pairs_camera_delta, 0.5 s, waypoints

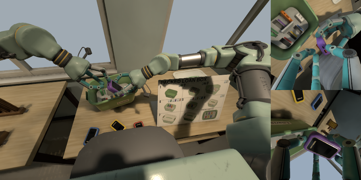R -81 -1 471, -82 47 34, -55 -44 -72, 62, tips 0 -35 146, 36 22 146, -34 21 146. L -155 -30 426, 57 47 67, 81 -47 -35, 23, tips 0 39 146, 9 -5 147, -9 -5 147. Base. Head -9 49. Camera 1393, 0 -66 -76

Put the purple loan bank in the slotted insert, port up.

R: position x=-7 y=+3 z=+4 rotation rx=-1.8 ry=+0.2 rz=+1.0 grip=-15 thumb thumb_x=+0 thumb_y=+9 thumb_z=-2 index index_x=-27 index_y=-7 index_z=-8 middle middle_x=+25 middle_y=-7 middle_z=-8 | L: position x=+1 y=+1 z=+0 grip=+1 thumb thumb_x=+0 thumb_y=+1 thumb_z=+0 index index_x=+0 index_y=+0 index_z=+0 middle middle_x=+1 middle_y=+0 middle_z=+0 | base forward=+0 left=+0 turn_left=+0.0
